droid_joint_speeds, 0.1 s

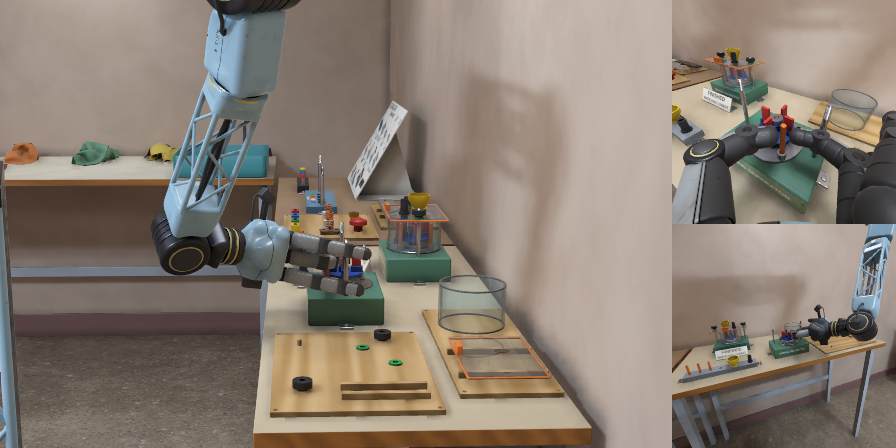R joints 59 106 6 108 112 83 -124, 491 -123 100, 95 24 -22, 24 -97 -1, 12, tips 0 -19 158, 30 124 158, 0 17 161, -30 122 159. Torso joints 909. Camera 5 -1648 484, 31 93 -20, 95 -31 0

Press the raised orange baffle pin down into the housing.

[0.03, -0.01, -0.04, 0.02, -0.03, 0.02, 0.00, 0.92, 0.000, 0.000, 0.000, 0.000, 0.010, -0.008, 0.000, 0.000, 0.000, 0.000, 0.000, 0.000, 0.000]
